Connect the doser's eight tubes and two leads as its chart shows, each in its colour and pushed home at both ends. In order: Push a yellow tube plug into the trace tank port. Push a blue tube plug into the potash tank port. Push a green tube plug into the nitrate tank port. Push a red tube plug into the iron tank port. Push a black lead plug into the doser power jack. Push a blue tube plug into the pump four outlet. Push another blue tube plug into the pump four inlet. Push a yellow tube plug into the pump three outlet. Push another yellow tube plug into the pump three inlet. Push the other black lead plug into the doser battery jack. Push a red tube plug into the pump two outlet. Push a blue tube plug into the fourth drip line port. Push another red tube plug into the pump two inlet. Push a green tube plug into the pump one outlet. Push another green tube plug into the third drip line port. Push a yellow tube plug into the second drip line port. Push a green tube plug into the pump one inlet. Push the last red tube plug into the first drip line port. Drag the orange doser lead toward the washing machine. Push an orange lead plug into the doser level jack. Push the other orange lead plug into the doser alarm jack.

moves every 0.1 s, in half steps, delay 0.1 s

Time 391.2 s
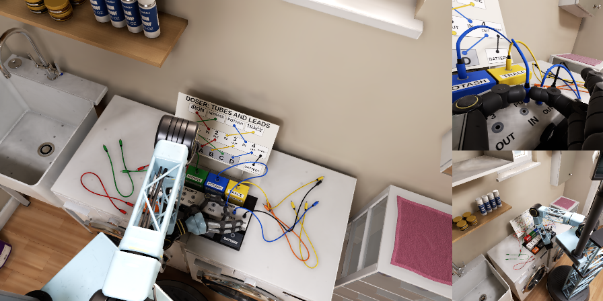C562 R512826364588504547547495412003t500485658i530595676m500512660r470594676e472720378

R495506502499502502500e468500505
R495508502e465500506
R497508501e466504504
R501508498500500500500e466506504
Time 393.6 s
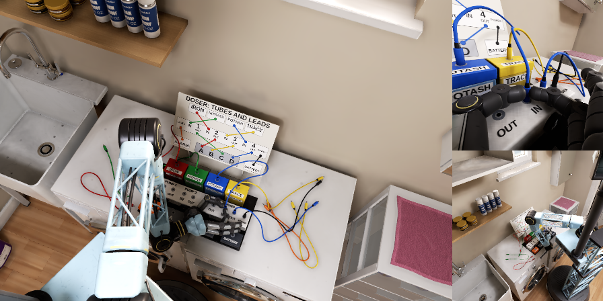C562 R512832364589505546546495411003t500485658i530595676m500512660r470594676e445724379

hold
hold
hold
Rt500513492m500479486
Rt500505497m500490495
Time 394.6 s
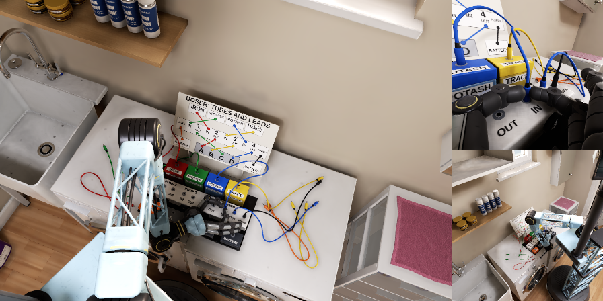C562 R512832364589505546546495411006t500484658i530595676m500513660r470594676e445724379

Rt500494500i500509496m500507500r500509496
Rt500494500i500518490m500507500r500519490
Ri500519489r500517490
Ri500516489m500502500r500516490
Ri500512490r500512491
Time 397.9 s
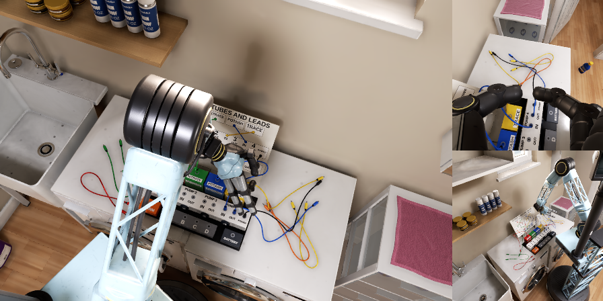C562 R538762368564574483474500403015t500480658i530626656m500518660r470619662e484612318

R534464510505514516500r500505496
R514486503503506506500r500505496
Ri500501499
hold
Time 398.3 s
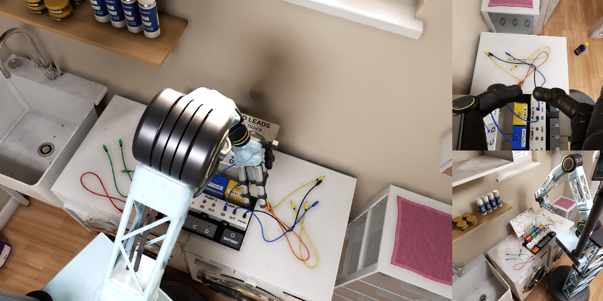C562 R544756369555581480465500406015t500480658i530623658m500518660r470623658e487610313

R500500500
Rr500502498
hold
R501502498
Rr500503497
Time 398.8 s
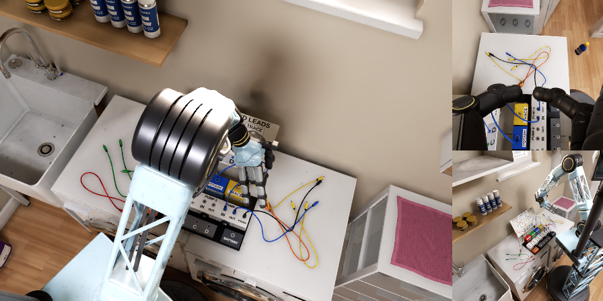C562 R544756369555581480465501406015t500480658i530623658m500518660r470623659e487610313

hold
hold
R503504499499502502500
R516524500501508507500
R537546500503516511500
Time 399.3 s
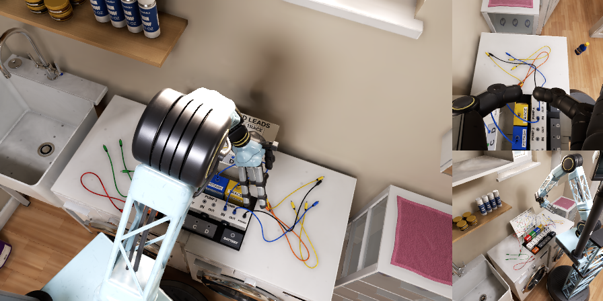C562 R544756369555581479465500406015t500480658i530623658m500518660r470623659e488610313

R556572502505524516500
R568588501506528522500
R577600502510532524500
R581604502514534524500
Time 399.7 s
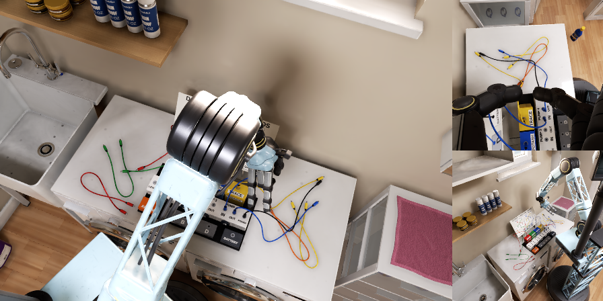C562 R553770369542587474450497413015t500480658i530623658m500518660r470623659e501620319

R582606500516534525500
R582608497517534523500
R582608497518536521500
R581608499521536521500
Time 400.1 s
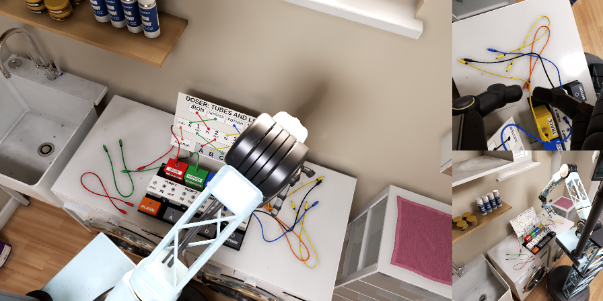C562 R570793369519595474431494428015t500480658i530623658m500518660r470623659e525639320

R579610498522534519500e604604466
R570614498522534519500e594608463
R548620497521530516500e578608466
R524626497519524511500e564604467
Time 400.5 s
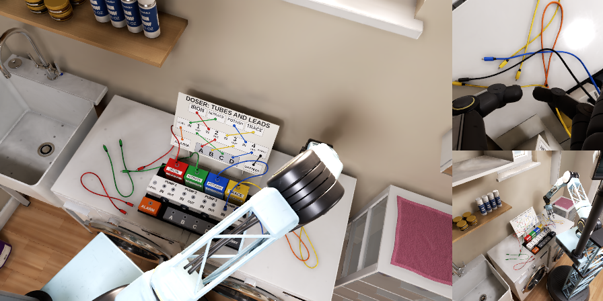C562 R585816370499599484415491448015t500480658i530623658m500518660r470623659e546662315

R508614498513514505500e554598468
R501598498e544588470
R500574500e528568483
R497552501e513544498
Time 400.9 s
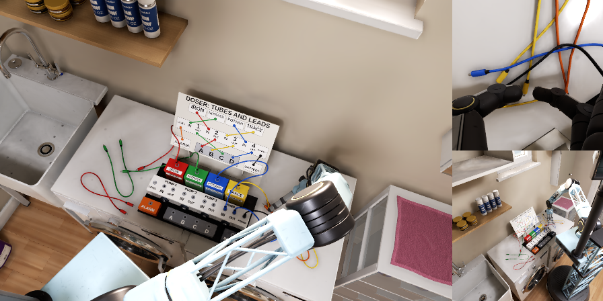C562 R589840369491599493410489457015t500480658i530623658m500518660r470622659e558683309

R498526503e503520502
hold
hold
hold
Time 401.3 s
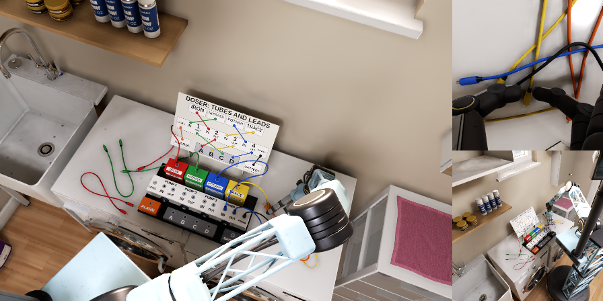C562 R588847370492599494410490457015t500480658i530623658m500518660r470622659e560690309

hold
hold
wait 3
R497500501502502501500
R494504503504504500500
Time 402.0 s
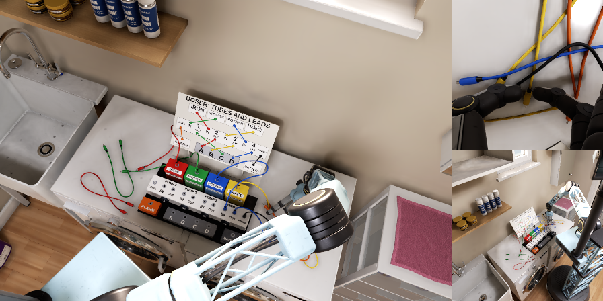C562 R588847370492600494410490457015t500480658i530623658m500518660r470622659e560689308

R493506505504506500500
R493506505507506499500
R493506505507506499500
R494506503506506501500
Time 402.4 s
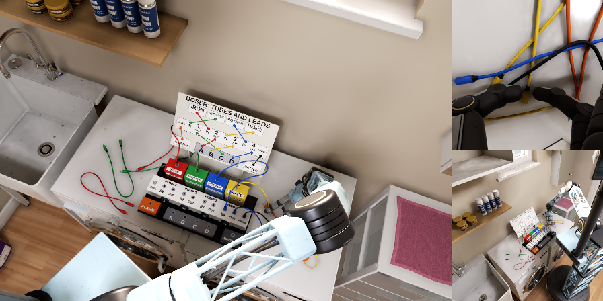C562 R587848371492600498409492460015t500480658i530623658m500518660r470622659e560689307

R494508503
R495508504
R494508506
R497508505
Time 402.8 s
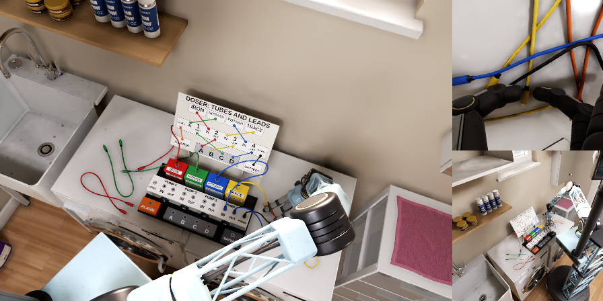C562 R586849372491600500408492462015t500480658i530623658m500518660r470622659e561690307

R497508505
R500500500
hold
Rt500499501
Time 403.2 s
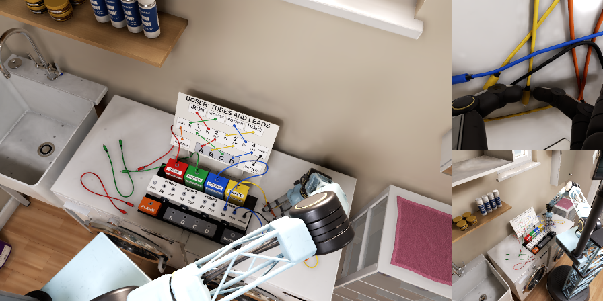C562 R586850372491600501408492462014t500480657i530623658m500518660r470622659e561691307

hold
hold
Rt500499501
hold
hold
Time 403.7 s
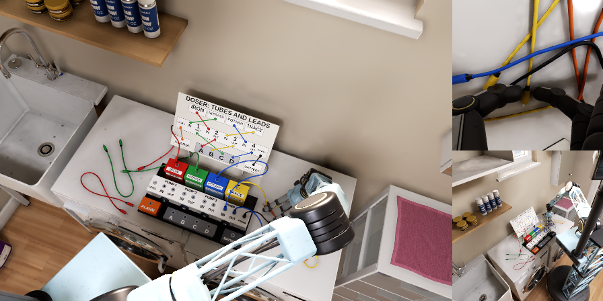C562 R586850372491600500408492462015t500480658i530623658m500518660r470622659e561691307

R500500500t500500501m500499500r500502498
R500498500t500504500m500496500
Rt500505500m500495500
Rt500505500m500495500
Rt500504500m500495500
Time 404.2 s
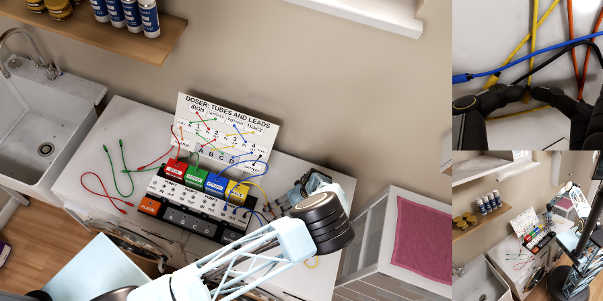C562 R586849372491600500408492462009t500482658i530623658m500515660r470622660e561690307

Rt500504500m500499500
Rt500503498i500501499m500494497
Rt500509494i500497502m500484491r500499501
Rt500514491i500494505m500476485r500495504
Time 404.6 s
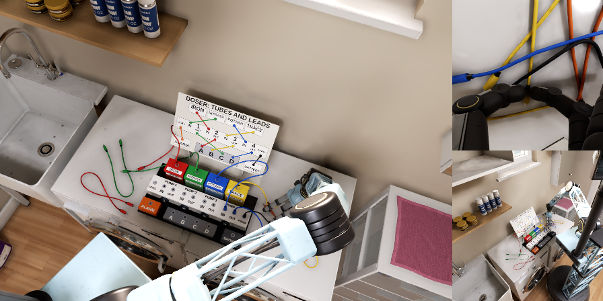C562 R586849372491600500408492462004t500485659i530623658m500513661r470621660e561690307

Rt500515490i500492507m500475484r500492506
Ri500493505r500492506
R500500500i500494504m500475483r500492506
R500496500i500494504r500492505
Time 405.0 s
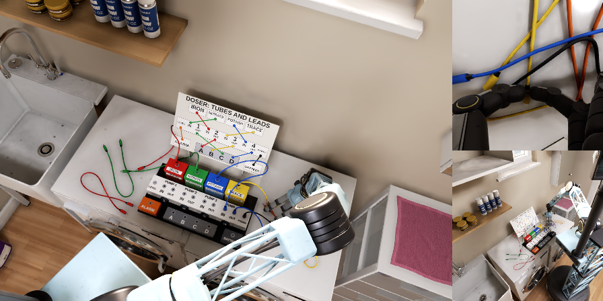C562 R586849372491600500408492462004t500485659i530613666m500512661r470613666e561690307

R500488500t500516489i500492505r500493505
R500484500
R500480500i500493504r500495503
R500478500i500494503r500500499
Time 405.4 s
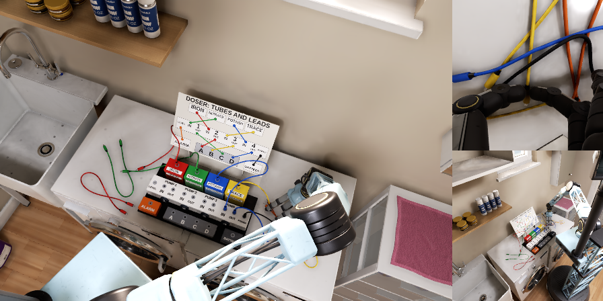C562 R585847372491600500408492462004t500485659i530607670m500512661r470607671e561689306

R502482501i500494503r500502499
R500492500i500494503r500498501
Ri500495503
Ri500495502r500500499
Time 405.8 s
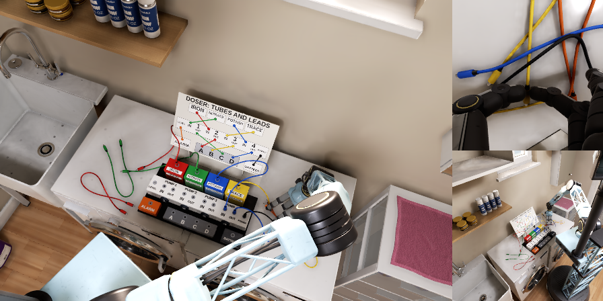C562 R586844372491600500408492462004t500485659i530600674m500512661r470604673e560686306

hold
hold
hold
hold
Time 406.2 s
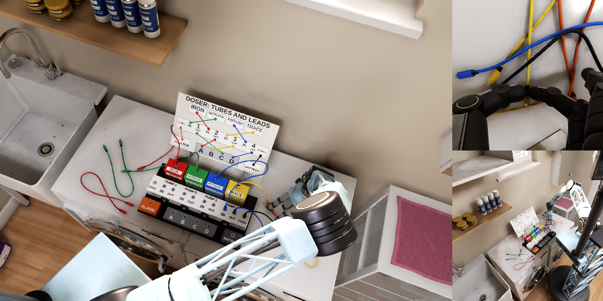C562 R586844372491600500408492462004t500485659i530595676m500512661r470601675e560686306

hold
hold
hold
R500482500
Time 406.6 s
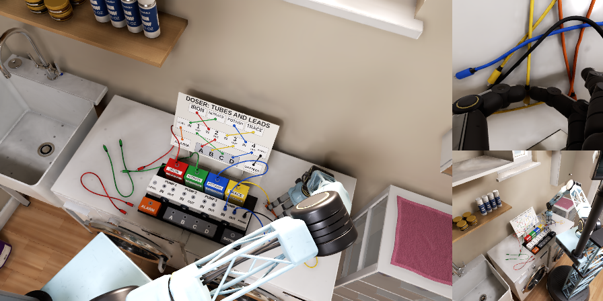C562 R586844372491600500408492462004t500485659i530595676m500512661r470601674e560686306

R502464501
R511448504500496500500
R521442507500490500500
R531440510500488500500
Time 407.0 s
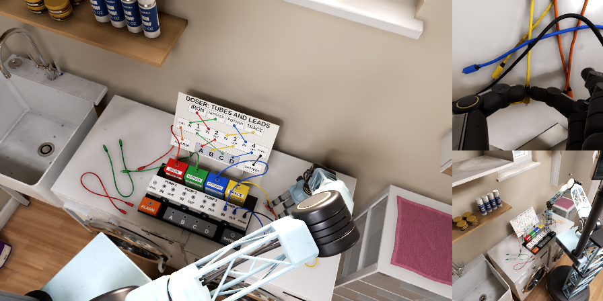C562 R587836373491600500409492460004t500485659i530595676m500512661r470601674e560680303

R533438511500488500500
R526432507500486500500
R516426504500486500500e493460484
R507422499500486500500e489452483
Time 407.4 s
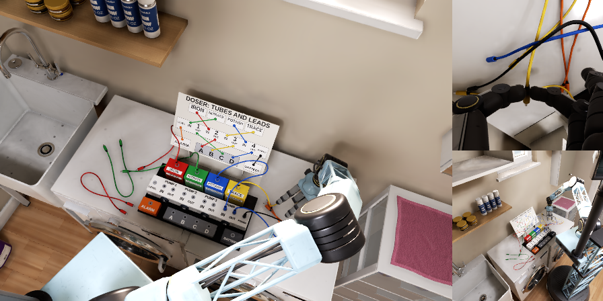C562 R592825374492600500412493453004t500485659i530595676m500512661r470601674e560676300

R503420499499486502500e488452480
R499420497499486502500e488452480
R497422496500486500500
R492424493500486500500
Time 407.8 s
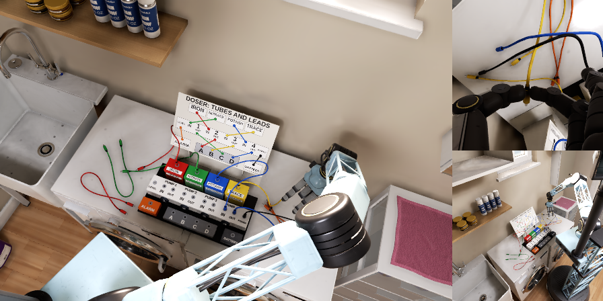C562 R593808374492600499418492444004t500485659i530595676m500512661r470601674e557666296

R490424492499486502500
R486424492499486502500
R486424492499486502500
R486422492500486500500
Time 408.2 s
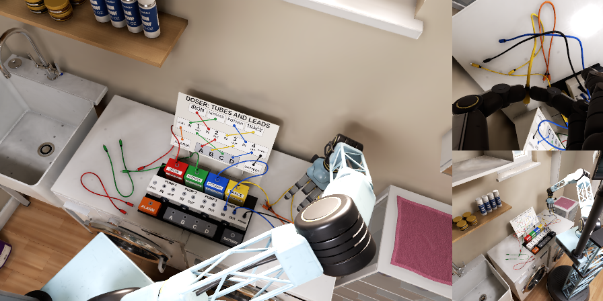C562 R591790372492600498425493434004t500485659i530595676m500512661r470601674e553653290

R487424490499486502500
R489424491499486502500
R489424491499486502500e474456481
R486422492500486500500
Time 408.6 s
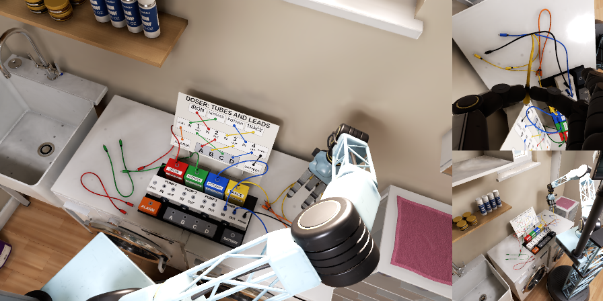C562 R589776370492600497431493428004t500485659i530595676m500512661r470601674e550646285

R486422492500486500500
R489424491499486502500
R489424491499486502500
R489424491499488502500
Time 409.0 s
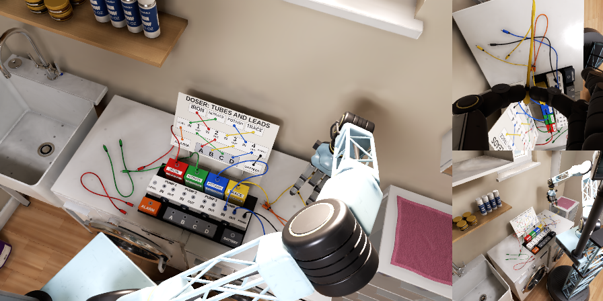C562 R586759369493600497439493421004t500485659i530595676m500512661r470601674e544636281

R487422490499486502500
R489424491499486502500
R491424491500486500500
R489424491500486500500
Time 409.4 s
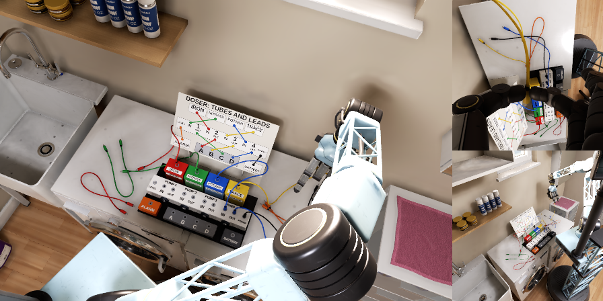C562 R583743367493600496447493415004t500485659i530595676m500512661r470601674e539629276

R489422491499486502500
R489424491499486502500
R491426491499486502500e490486472
R491430491500488500500e495490472
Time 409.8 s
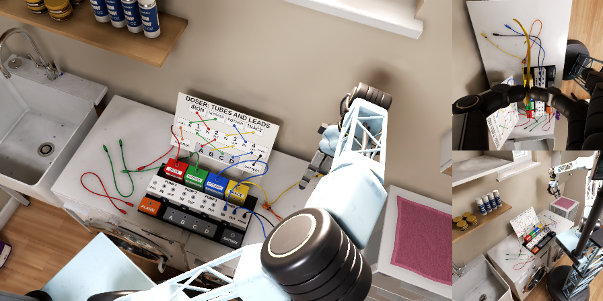C562 R581727365493600495456493410004t500485659i530595676m500512661r470601674e533622272

R494436490500490500500
R492448493499490502500
R492460498499492502500
R498480499
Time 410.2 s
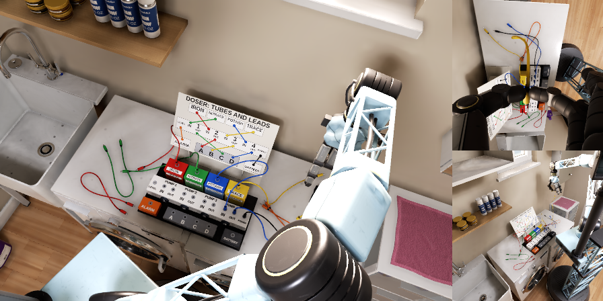C562 R579714363494600495464493407004t500485659i530595676m500512661r470601674e531620267

R501494498
hold
hold
hold
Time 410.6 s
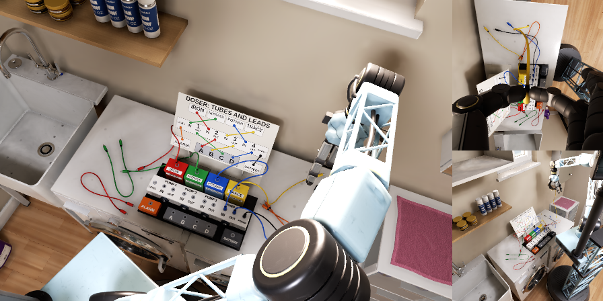C562 R579711363493600494465492406004t500485659i530595676m500512661r470601674e530619267

hold
hold
hold
hold
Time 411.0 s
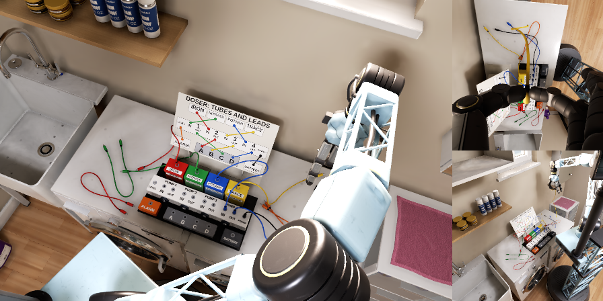C562 R579711363493600494465492407004t500485659i530595676m500512661r470601674e530619267

hold
hold
hold
hold
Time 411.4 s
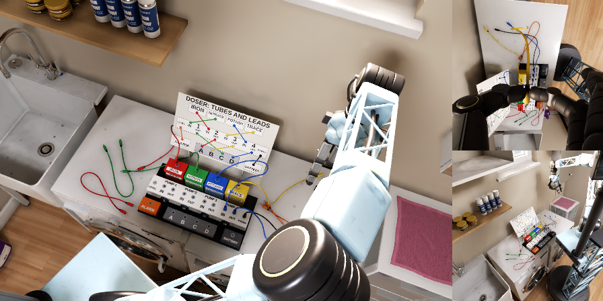C562 R579711363493600494465492407004t500485659i530595676m500512661r470601674e530619267

hold
hold
hold
hold
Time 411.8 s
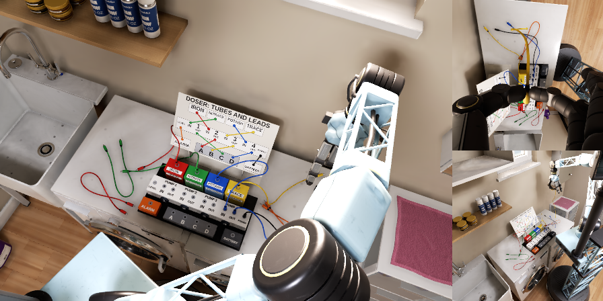C562 R579711363493600494465492407004t500485659i530595676m500512661r470601674e530619267

hold
hold
hold
hold
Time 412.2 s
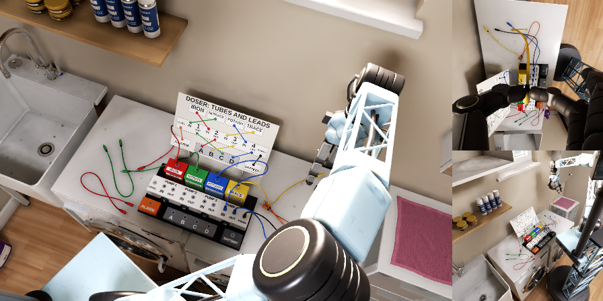C562 R579711363493600494465492407004t500485659i530595676m500512661r470601674e530619267

hold
hold
hold
hold
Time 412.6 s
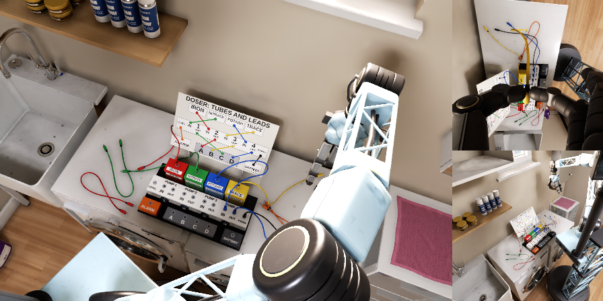C562 R579711363493600494465492407004t500485659i530595676m500512661r470601674e530619267

hold
hold
hold
hold
